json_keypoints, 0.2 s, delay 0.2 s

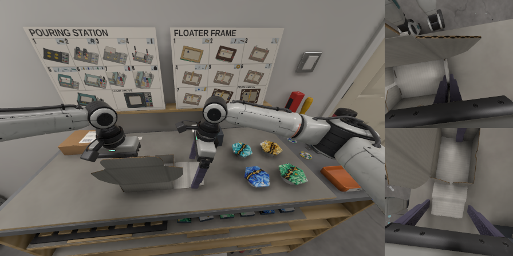R 456 -84 878, 3 22 -98, 99 -13 0, 120. L 492 156 866, 1 0 -100, 13 99 0, 6. Base. Head -12 35. Camera 156 -18 1290, 80 -16 -58, -20 -98 0
{"right": {"points": [453.0, -109.7, 994.7, 387.3, -74.5, 877.6, 525.7, -92.9, 877.6]}, "left": {"points": [491.1, 156.7, 985.9, 493.6, 169.5, 865.9, 490.2, 143.4, 865.9]}, "base": [0.0, 0.0, 0.000], "head": [-0.201, 0.619]}

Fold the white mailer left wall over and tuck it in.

{"right": {"points": [453.0, -107.0, 994.4, 381.1, -86.8, 874.8, 527.6, -106.1, 874.9]}, "left": {"points": [491.2, 156.6, 982.8, 492.9, 169.2, 862.8, 489.6, 144.1, 862.8]}, "head": [-0.200, 0.619]}
